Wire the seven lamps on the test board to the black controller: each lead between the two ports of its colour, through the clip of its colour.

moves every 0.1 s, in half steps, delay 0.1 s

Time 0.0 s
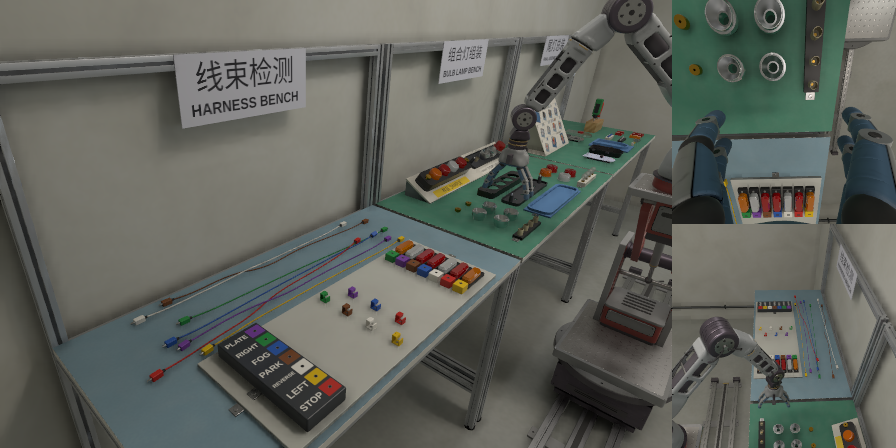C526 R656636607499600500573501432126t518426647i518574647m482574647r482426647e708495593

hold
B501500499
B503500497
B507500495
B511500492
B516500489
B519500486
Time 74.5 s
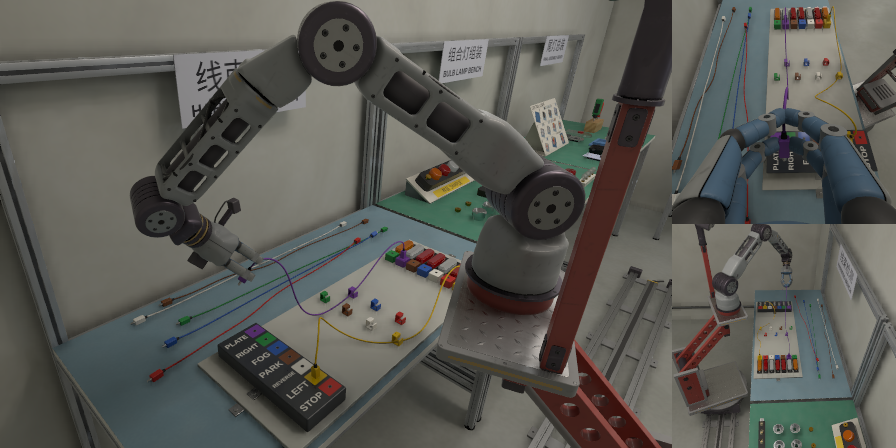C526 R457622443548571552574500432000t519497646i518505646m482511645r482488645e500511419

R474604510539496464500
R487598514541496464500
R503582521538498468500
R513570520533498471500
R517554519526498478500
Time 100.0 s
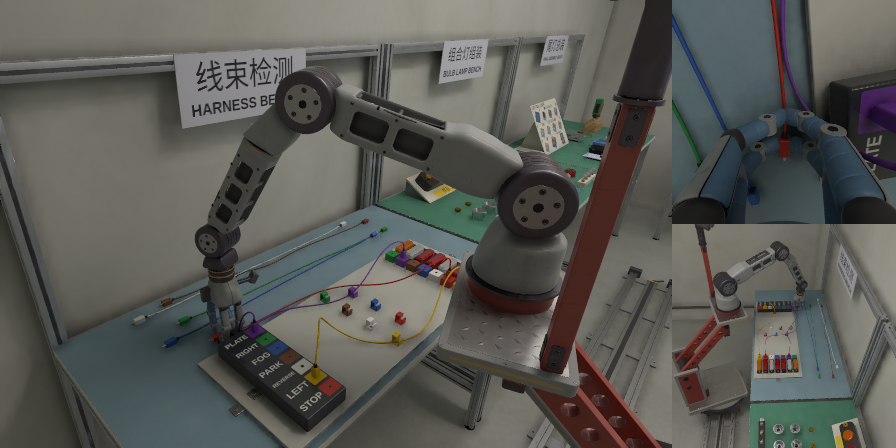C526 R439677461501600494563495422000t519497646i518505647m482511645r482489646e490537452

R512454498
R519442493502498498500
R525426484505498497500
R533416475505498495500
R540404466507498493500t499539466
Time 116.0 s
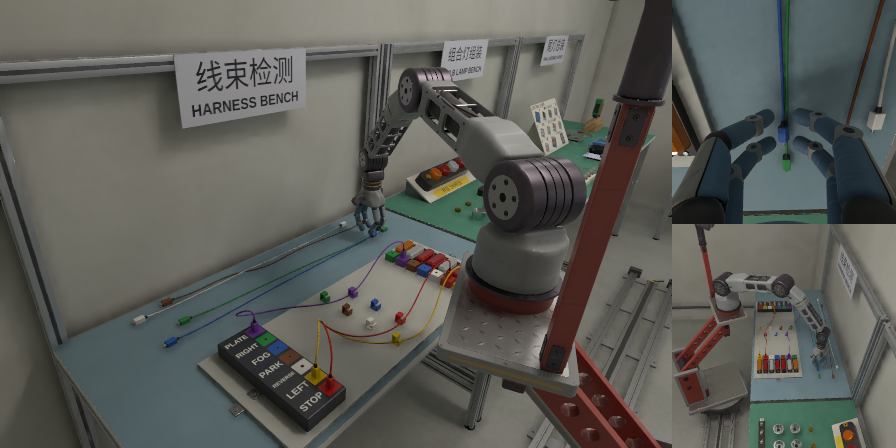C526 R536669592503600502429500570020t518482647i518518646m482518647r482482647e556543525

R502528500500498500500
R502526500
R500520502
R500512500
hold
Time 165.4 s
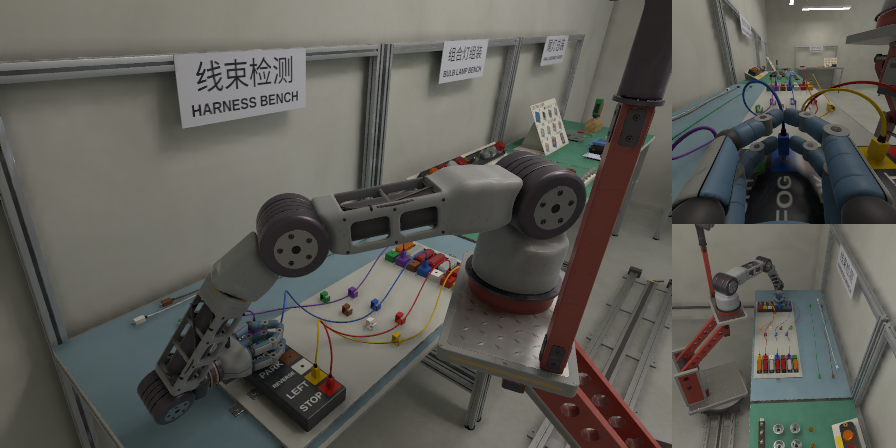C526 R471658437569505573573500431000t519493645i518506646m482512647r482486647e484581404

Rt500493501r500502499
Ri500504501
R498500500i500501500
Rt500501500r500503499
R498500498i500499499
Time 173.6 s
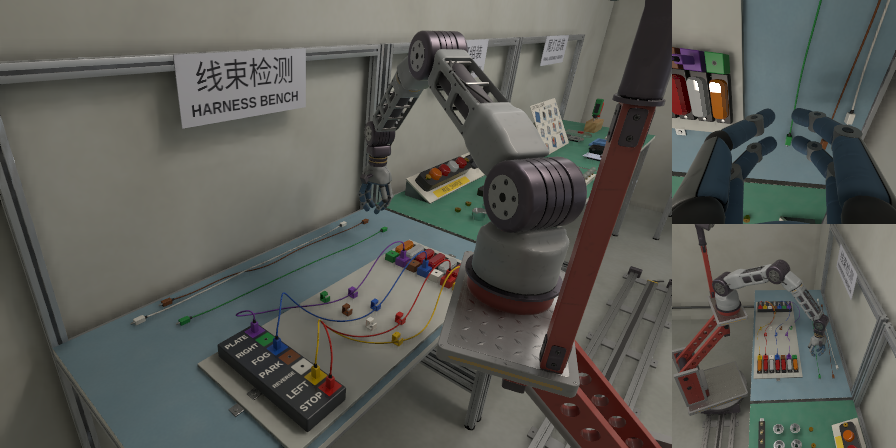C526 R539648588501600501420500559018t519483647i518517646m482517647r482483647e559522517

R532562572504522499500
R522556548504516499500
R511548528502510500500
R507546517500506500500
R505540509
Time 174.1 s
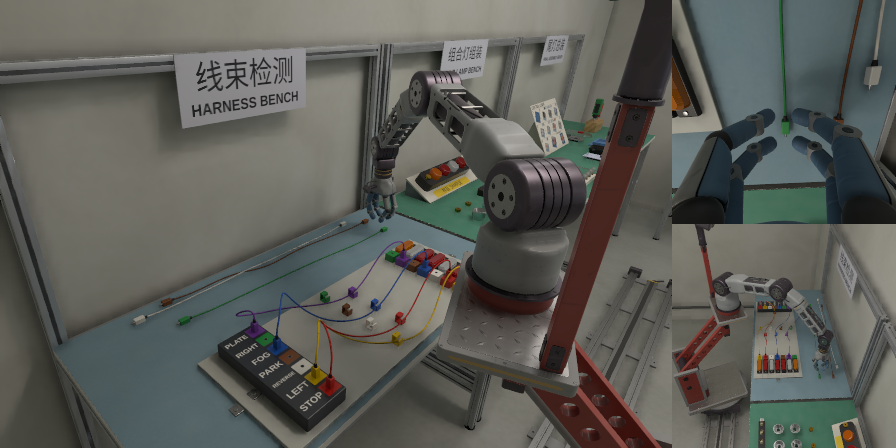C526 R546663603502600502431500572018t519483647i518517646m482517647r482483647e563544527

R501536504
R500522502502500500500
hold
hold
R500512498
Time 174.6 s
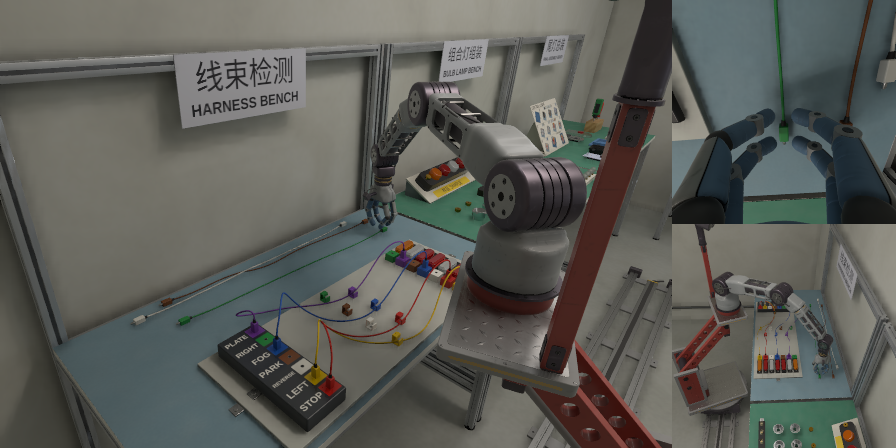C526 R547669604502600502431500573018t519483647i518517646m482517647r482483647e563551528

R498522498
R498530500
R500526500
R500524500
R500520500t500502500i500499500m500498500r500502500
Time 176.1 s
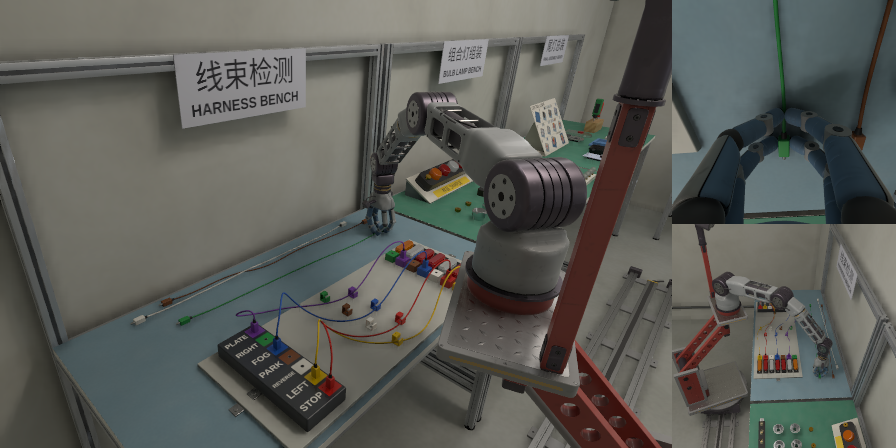C526 R546676604502600502431500572000t519493647i518509647m482514647r482485647e563557529

Rt500507499i500493499
Ri500492499
Rt500513494i500484492m500487495r500513495
Rt500530481i500461473m500463478r500536479
Rt500542465i500447448m500449456r500551457
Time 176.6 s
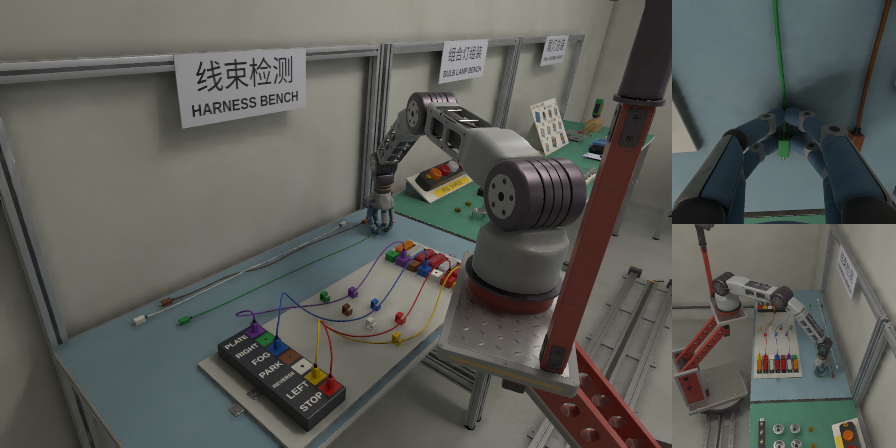C526 R546676604502600502431500572000t519495648i518507648m482512646r482487646e563557529

Rt499543461i500446441m500447448r500553450
hold
Rm500448449
Rt500541463i500446443m500448450
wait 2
R502496498498500502500
R503476496495500505500
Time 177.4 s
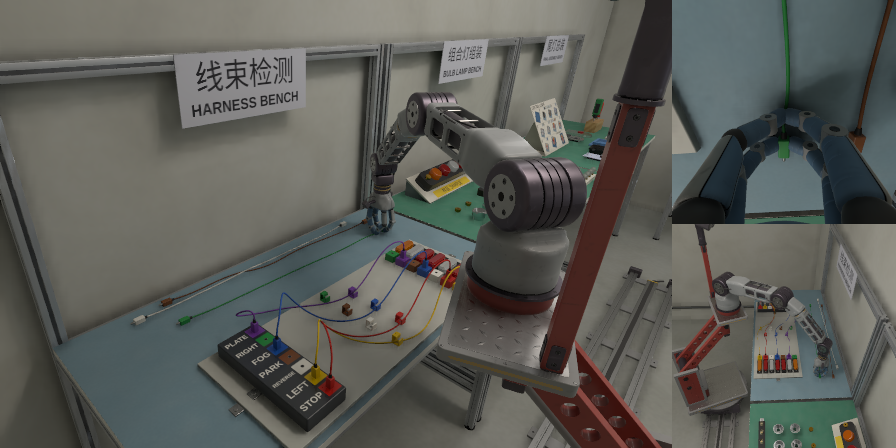C526 R546677604502600502431500572000t519498646i518506646m482511645r482488645e563558529

R505442493488500512500
R507412485480500521500t499541463
R513398470471498530500
R520394457463498536500
R523404445460498542500
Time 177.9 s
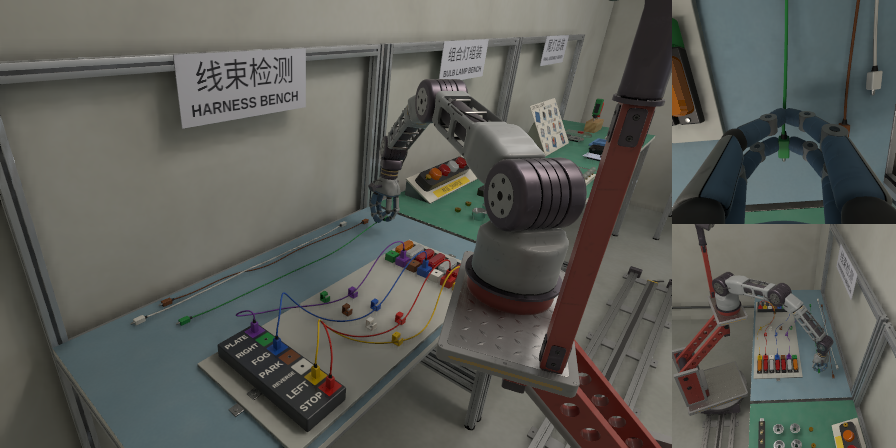C526 R548661600488599489431500572000t519498646i518506646m482511645r482488645e569548529

R527418436458498544500
R529436424456496543500
R532452416456496543500
R533468410456496543500
R532482408456498543500
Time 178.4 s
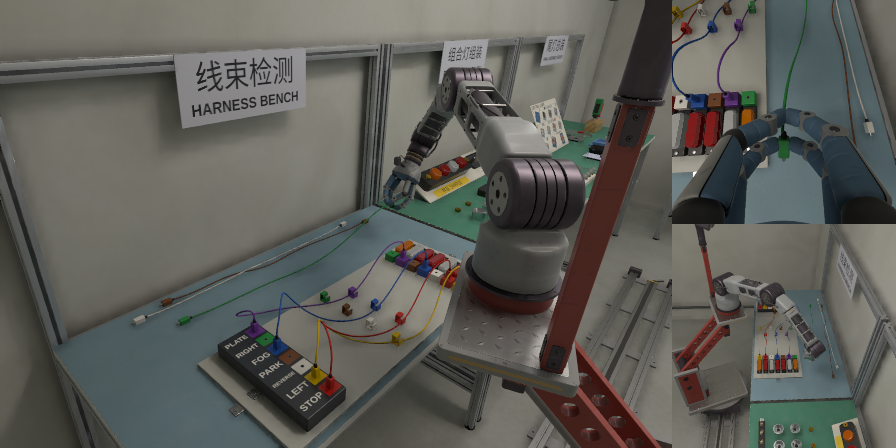C526 R554641582456578456429500570000t519498646i518506646m482511645r482488645e584542529

R523502413456498541500
R510526418456498541500
R493552434459498540500
R480568450464498534500
R475570465471498528500
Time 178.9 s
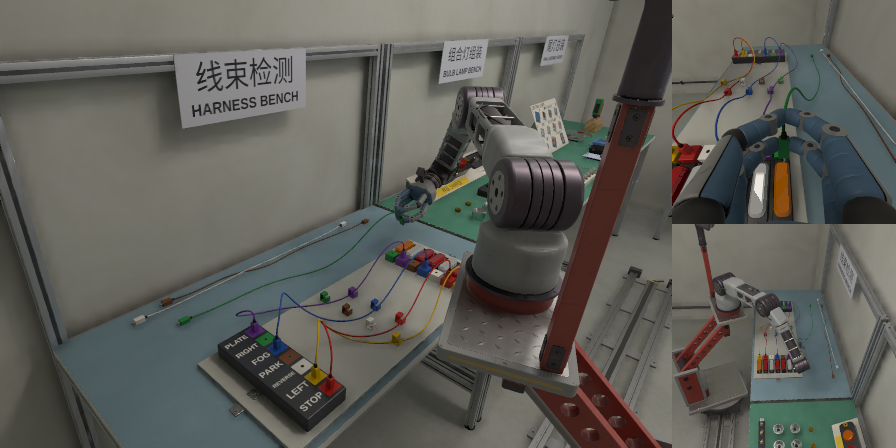C526 R557643560436537433428500569000t519498646i518506646m482511645r482488645e594557532

R478558474478500521500
R485544483484500513500
R488534488488500510500
R491524492493500507500
hold
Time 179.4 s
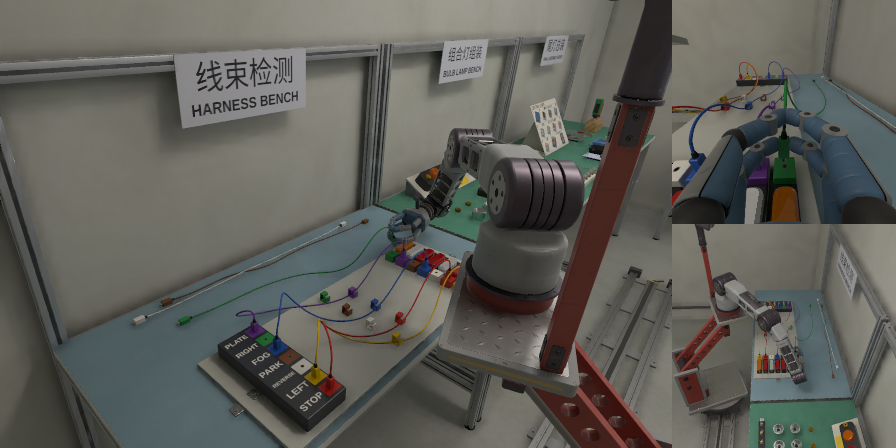C526 R552656553432513428427500568000t519498646i518506646m482511645r482488645e592582532

R500502500
hold
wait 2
R500502500
R500508502
R500512502
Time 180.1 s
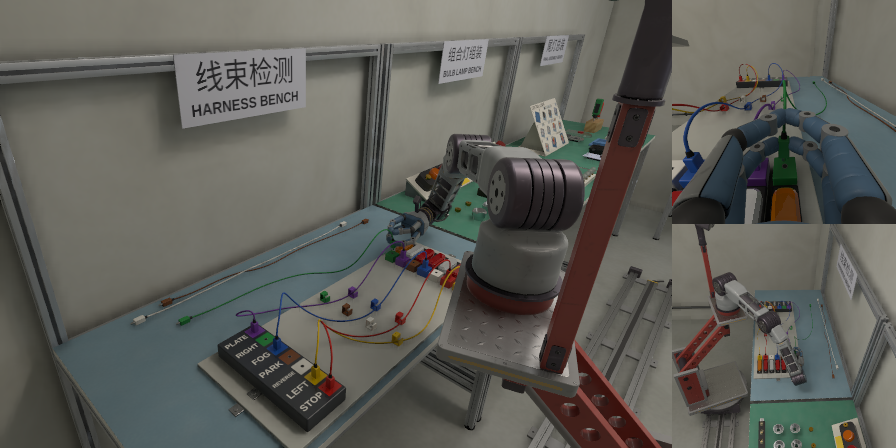C526 R552658553432511427427500568000t519498646i518506646m482511645r482488645e592584532

R500512500
R498510498
R498510498
R498508498
R500508498
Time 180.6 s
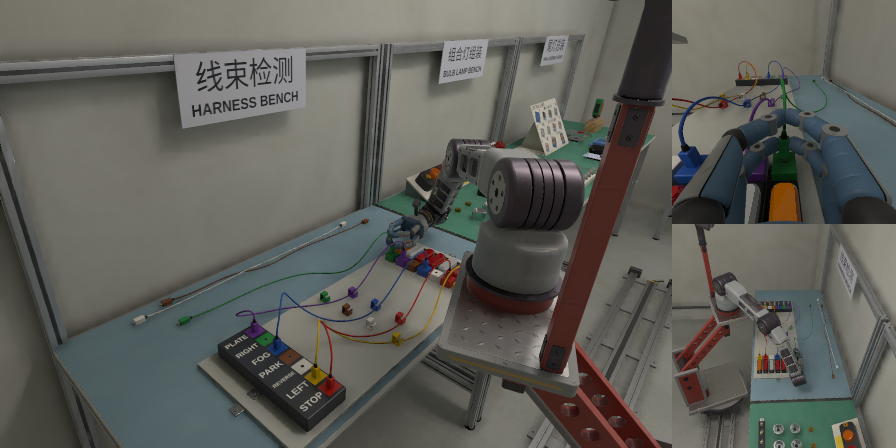C526 R552660553432511427427500568000t519498646i518506646m482511645r482488645e592587531

R502508500
R506510503
R504512501
R504516501
R502520500
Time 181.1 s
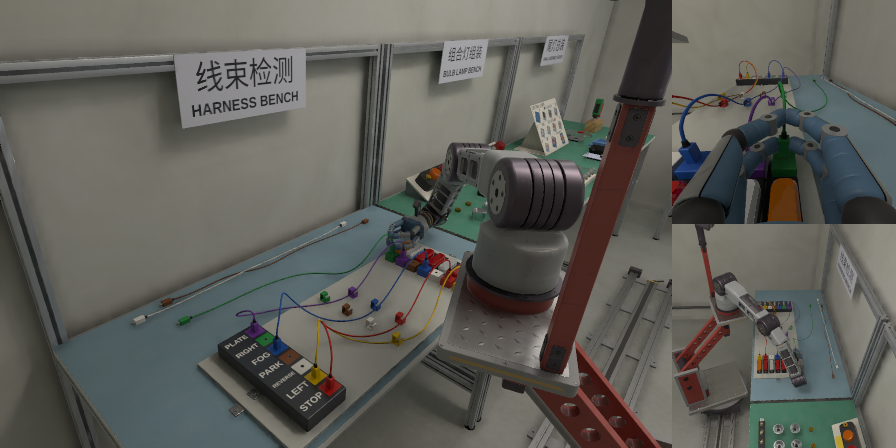C526 R552661553432510427427500568000t519498646i518506646m482511645r482488645e592590531

R502518500
R500518498
hold
hold
R502506500t500540464i500447444m500448451r500551452
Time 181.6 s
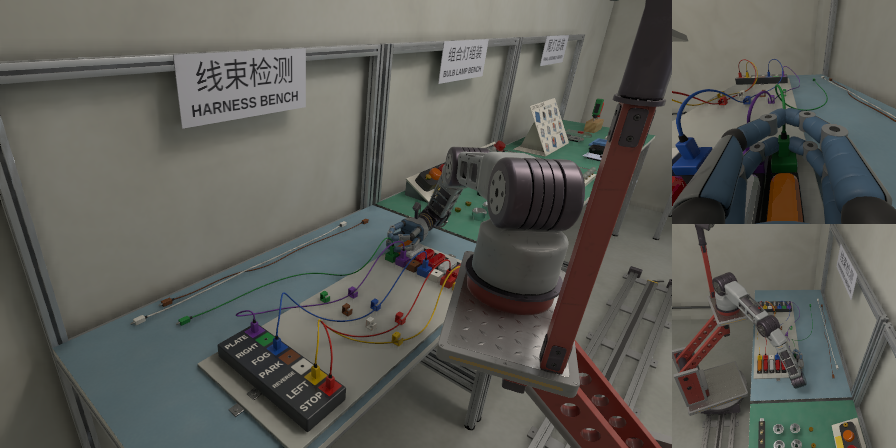C526 R552663553432510427427500568000t519498646i518506646m482511645r482488645e592593530

R502502500t500529478i500457465m500458469r500542470
Rt500505494i500485490m500483492r500517492
R502500500t500488501i500508500m500503501r500498501
R507492507507500493500t500487501i500510500m500505501r500496501
R514480515515500486500t499492502i500506502m500500501r500500502
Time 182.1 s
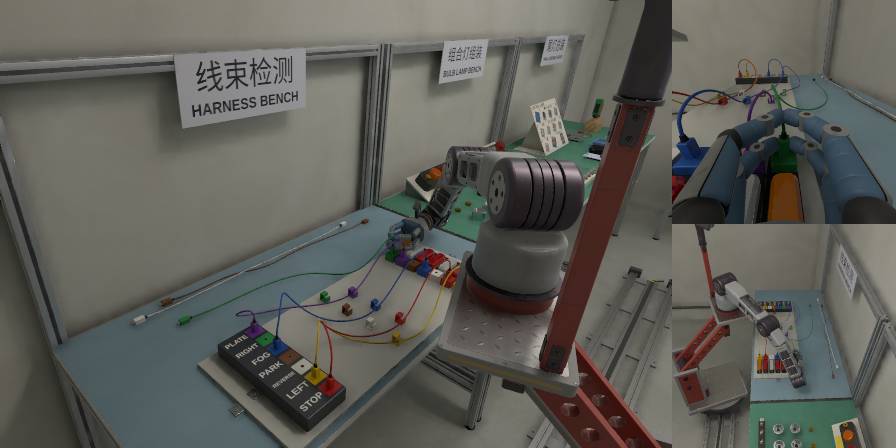C526 R552663554432510427427500568000t519494645i518506645m482512646r482487646e593592530

R519458521524498478500t500496501i500506501m500502500r500498501
R517440521531492471500t500498500i500504500m500503500r500498500
R498418512538482468500i500504500m500503500
R478406496540474468500
R466400484540468470500
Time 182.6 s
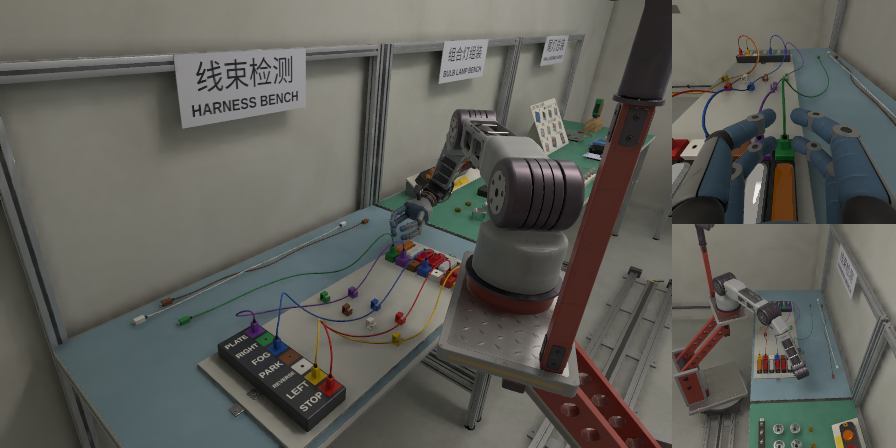C526 R556652558440539430424500565016t519484647i518516646m482517647r482484647e591563533

R461400479539464474500
R453408476538462478500
R448418471538460482500
R441432466535456486500
R433446462532452489500
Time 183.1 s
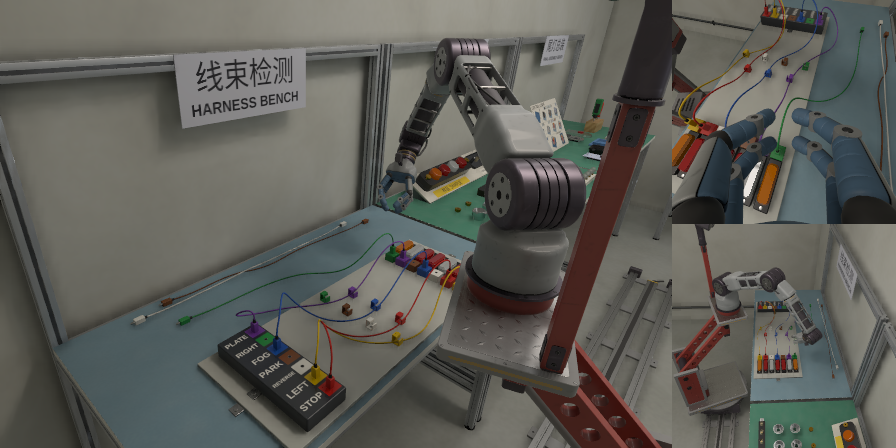C526 R546629552474573437407499538018t519483647i518517647m482517647r482483647e574523521

R428462459527450494500
R426472457525450498500
R423484454522448500500
R419494454520446501500
R415502453516446503500
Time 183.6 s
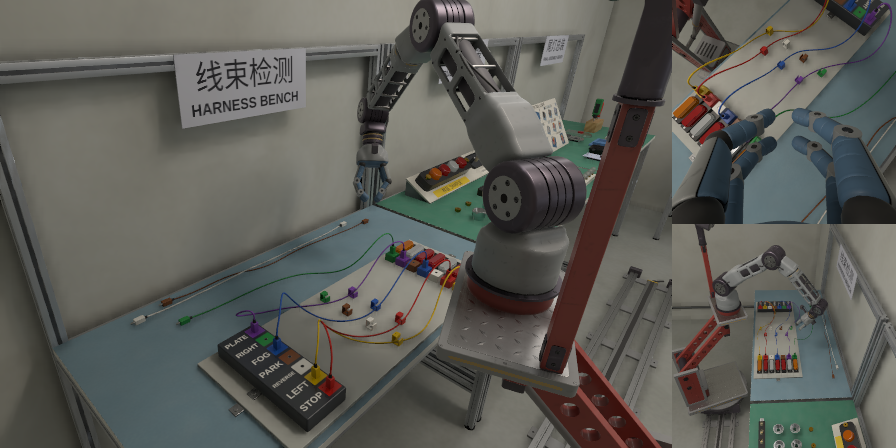C526 R528620542503588452400500494018t519483647i518517647m482517647r482483647e555505505

R415504451515446505500
R415506449515446507500
R417508449515444507500
R417508449513444508500
R417506449512446510500
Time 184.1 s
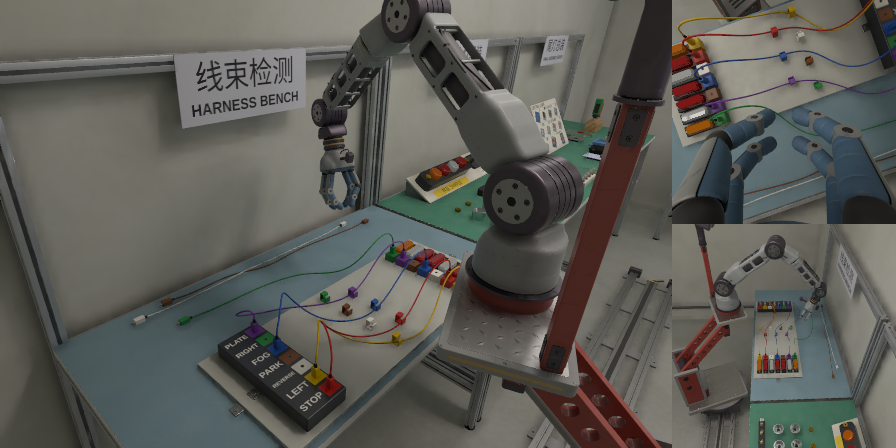C526 R507621530518594471415500447018t519483647i518517647m482517647r482483647e539501491

R417506451510446512500
R417508449510446514500
R417508451508446514500
R419508450508446514500
R417512451506444515500
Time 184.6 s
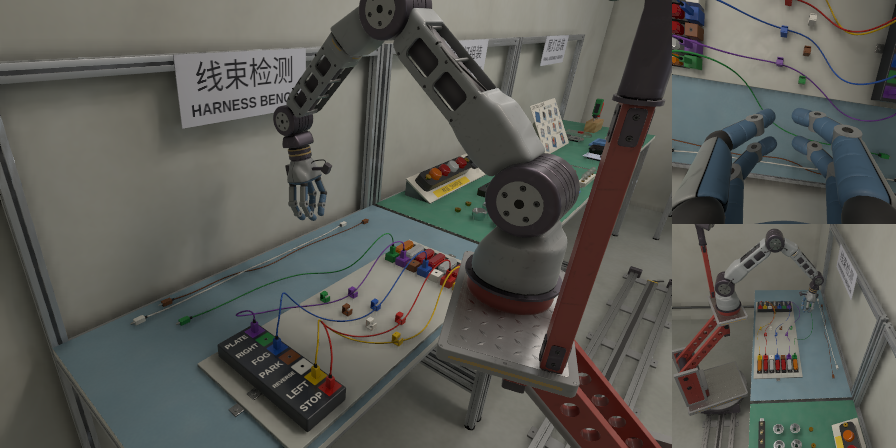C526 R485623517518598490450500413018t519483647i518517647m482517647r482483647e527499478

R415514449503444517500
R411520448501446516500
R408524446502446514500
R404534445500444514500
R402540443500444514500
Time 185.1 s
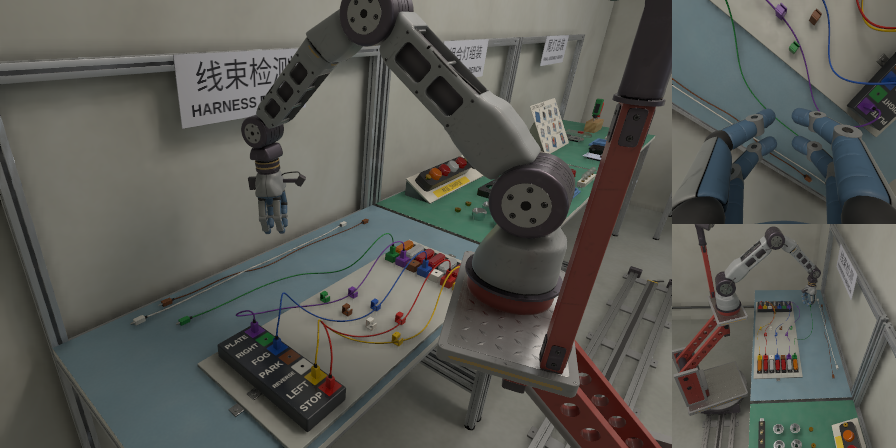C526 R462627504508600500498500400018t519483647i518517647m482517647r482483647e518502469

R399554440498446512500
R395562438496448510500
R395574440497452508500
R398578442497458506500
R406580445497462504500
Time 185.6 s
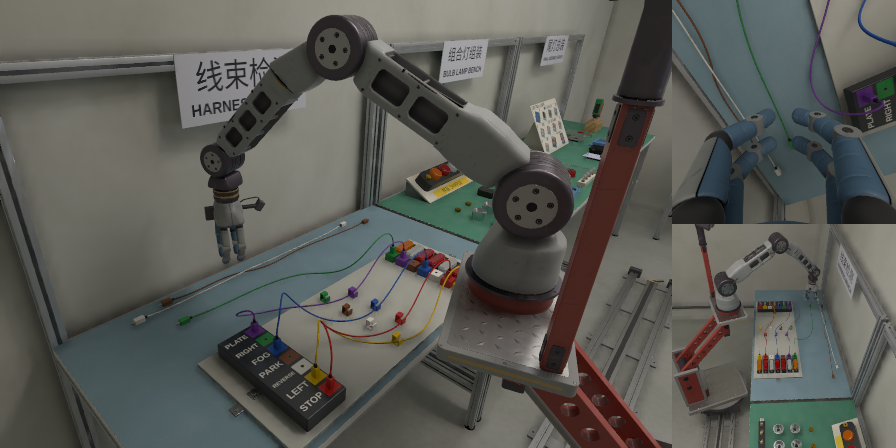C526 R436641489499600499544500410018t519483647i518517647m482517647r482483647e502517462

R415576451499466504500
R435568463499474504500
R455560476500484502500
R476550488500490502500
R485546491
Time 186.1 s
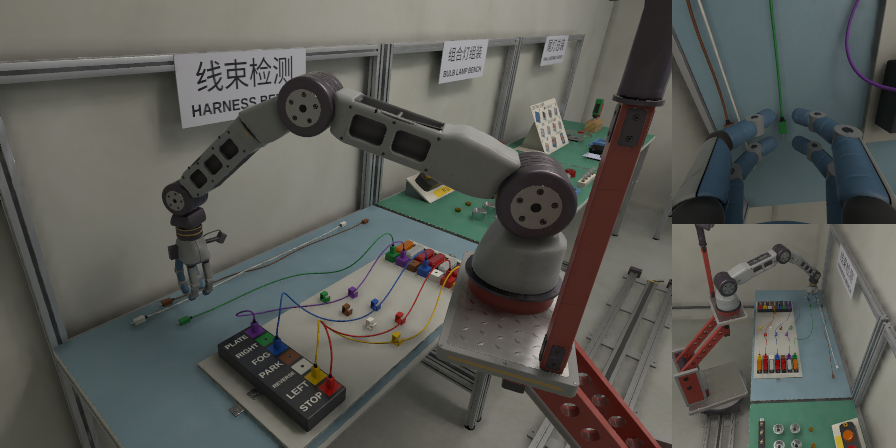C526 R416660477498600498567500425018t519483647i518517647m482517647r482483647e490541457

R492540497500498502500
R496536499
R500520500
hold
R500500500
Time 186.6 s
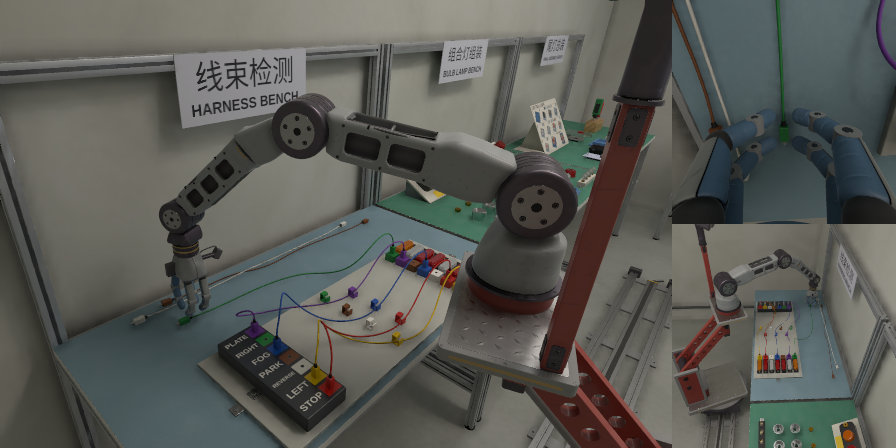C526 R414669476498600498569500427018t519483647i518517647m482517647r482483647e488550456

hold
R500502500
R500510500
R498520498
R498526498
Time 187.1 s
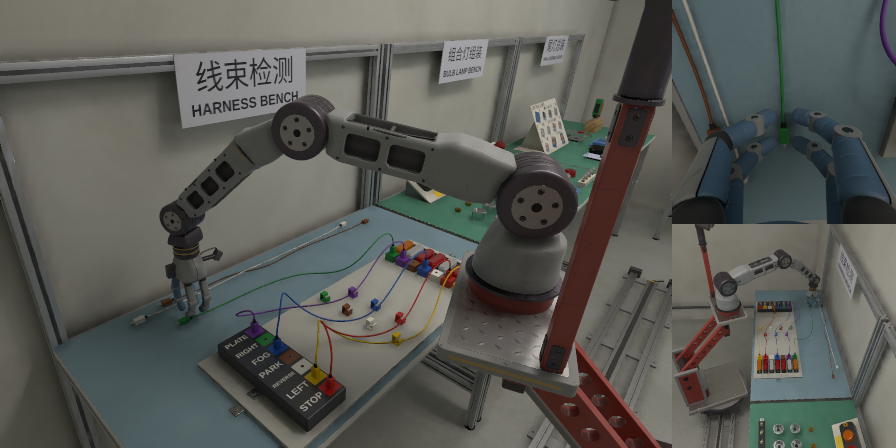C526 R414671476497600498568500427018t519483647i518517647m482517647r482483647e488550456

R498526498
R498522500
R500518500t500502500i500498500m500498500r500502500
R502514500t500505500i500495500m500495500r500505500
R500510500t500505500m500495500r500505500
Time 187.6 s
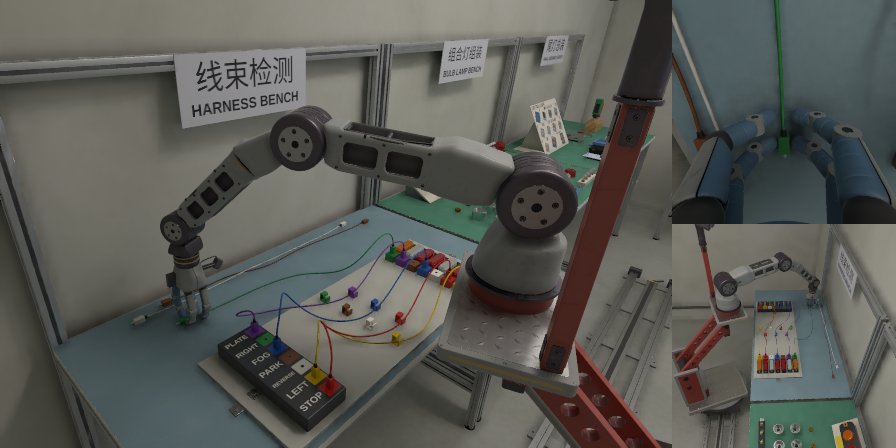C526 R414676476497600498568500427016t519484647i518516647m482516647r482484647e487556456

R500508500t500505500i500495500m500494500r500505500
Rt500505500i500495500m500499500r500501500
Rt500505500i500495500m500499499
Rt500505500i500495500
Rt500506500i500495500
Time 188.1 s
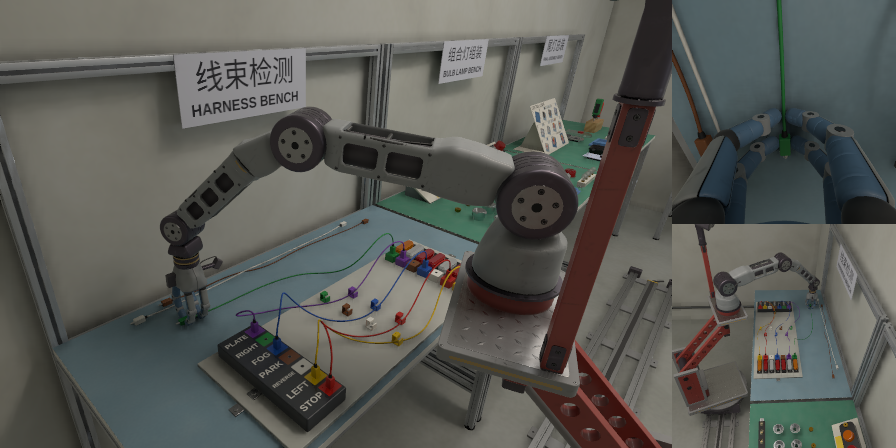C526 R413676476497600499569501427003t519490647i518509647m482514647r482486647e487556456

Rt500508496i500489495m500487495r500513495
Rt500525484i500466477m500463478r500538477
Rt500538470i500451454m500448456r500553455
R502506498498500500500t500540466i500449446m500445447r500555446
Ri500451448
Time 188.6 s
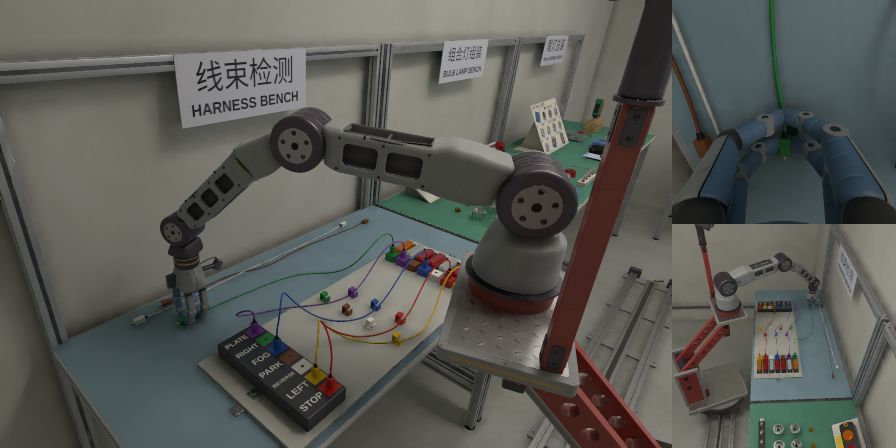C526 R413677476497600498568501427000t519495645i518504645m482512646r482489646e487556456

Rr500554447
hold
Rt500538468i500451450m500446449r500553449
R502502500t500529479i500460466m500454465r500545465
R502500500t500509494i500485491m500478489r500521489
Rt500492501i500508501m500501500r500498500
Rt500489502i500512502m500504501r500495501
Rt499488502i500514502r500495500
R500502500t500499501i500502502m500501500r500499500
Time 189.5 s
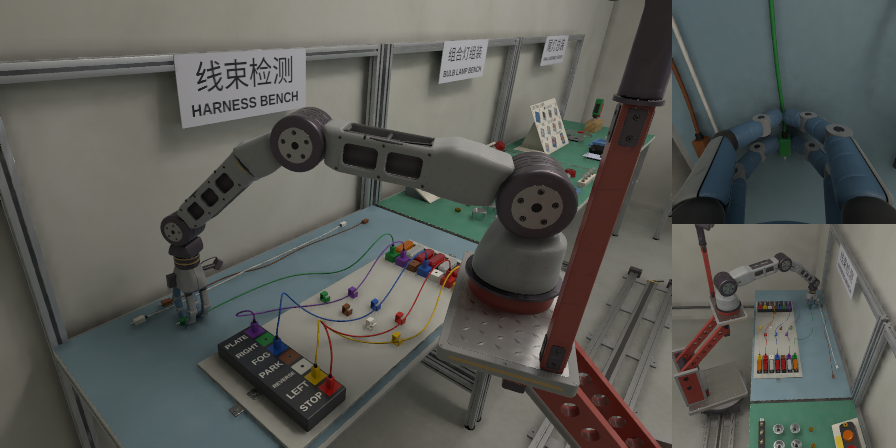C526 R414677476497600498569500427003t519489645i518509645m482514646r482487646e487556456

R500506500t500503501i500497501
R500508500t500503501i500497501m500499500r500500501
Rt500504500i500495500r500499500
Rt500505500i500494500
Rt500505500
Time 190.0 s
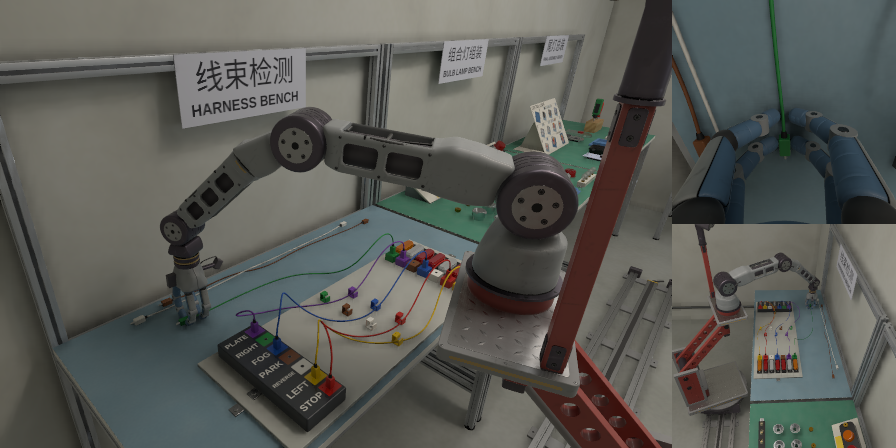C526 R414676476498600498568500427009t519489647i518513647m482515647r482484647e487556456

Rt500505500i500495500
Rt500505500i500495500
Rt500505500i500494500
Rt500506499
Rt500506499i500493499
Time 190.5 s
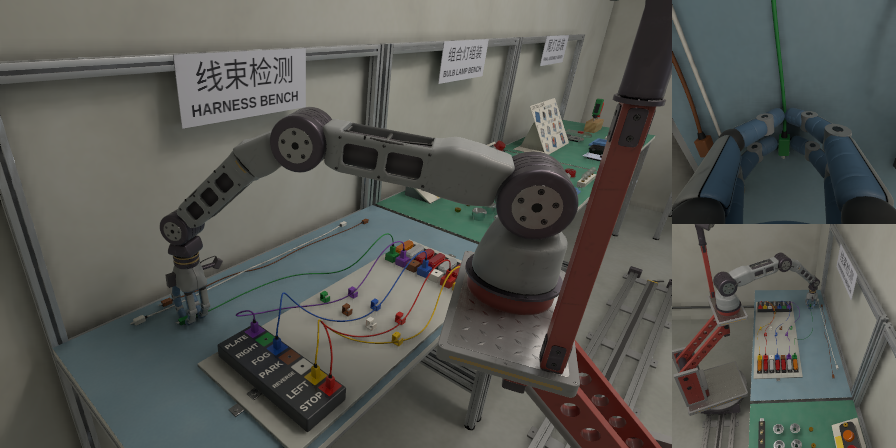C526 R413676476498600498569500427000t519494648i518509648m482515647r482484646e487556456

R500512498t500504499i500494499
Rt500520489i500472485m500475488r500524489
Rt500535475i500453462m500455468r500545470
Rt500543461i500445440m500447449r500553451
Ri500446442
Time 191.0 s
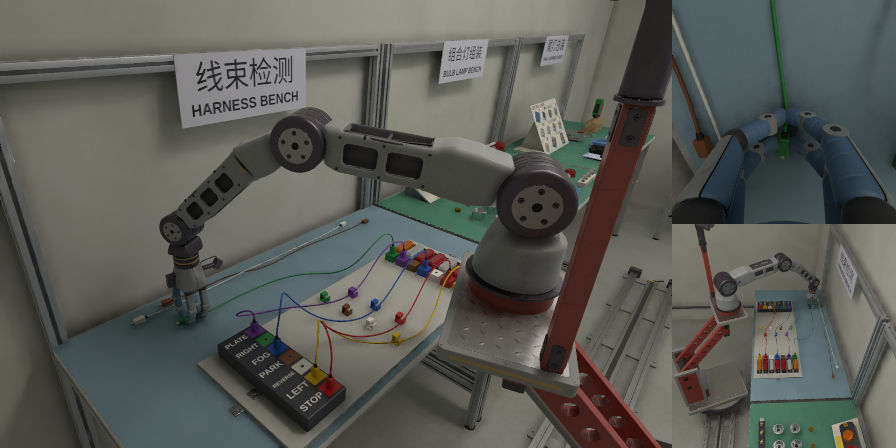C526 R414676476498600498568500427000t519497647i518507647m482511646r482488645e487556456

hold
Rt499540464i500446443r500551453
hold
R504494501
R508476501
R512452500500500500500
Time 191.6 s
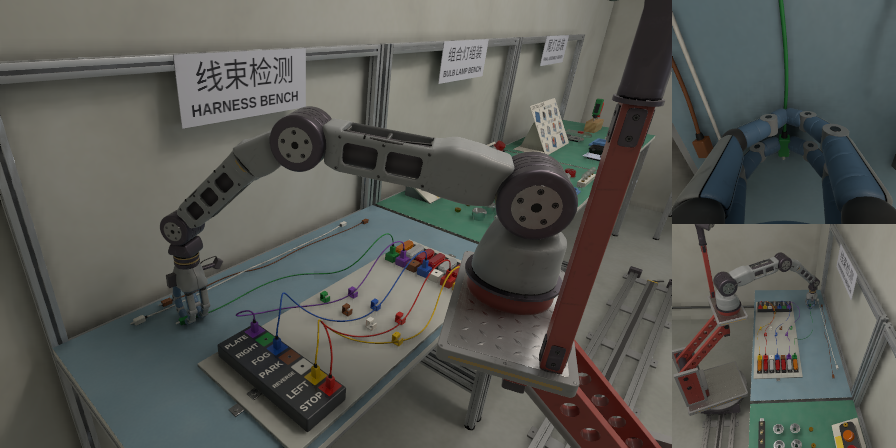C526 R414676476498600498569500427000t518498645i518507646m482511645r482488645e487556456

R517438497503500496500
R522424492505498495500
R529410485505498493500
R534396479507498493500
R539388472508500491500
